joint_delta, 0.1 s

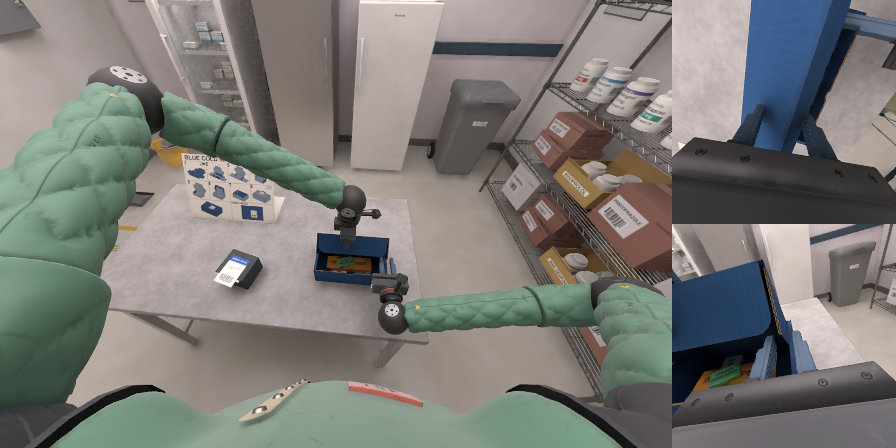R joints 44 50 -103 127 -46 -91 106, 562 -181 129, 98 -8 -16, -8 -100 0, 24. L joints 96 20 -122 115 74 -62 6, 615 -42 188, 12 0 -99, -99 8 -12, 53. Torso joints 861. Base. Head 0 49. Camera 143 -3 817, 65 0 -76, 0 -100 0

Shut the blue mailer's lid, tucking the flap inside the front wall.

R492514474537470481483500 L502501502500504500497503 T496 B500500500 E501500
